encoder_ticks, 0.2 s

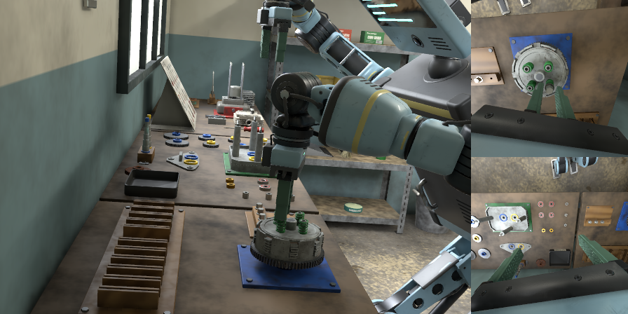R joints 169 49 -97 92 -58 115 -131, 458 -295 362, 0 0 -100, 0 100 0, 110. L joints 125 36 -78 85 89 -101 20, 592 215 123, 1 -2 -100, 49 87 -1, 24. Torso joints 288. Base. Camera 946 1064 434, -28 -93 -24, -96 27 8
3967,2605,946,3100,1383,3351,555,110,3466,2459,1155,3016,3064,904,2272,24,288,0,0,2048

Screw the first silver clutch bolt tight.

3967,2605,946,3100,1383,3351,555,110,3461,2460,1163,3018,3060,902,2591,24,288,0,0,2048
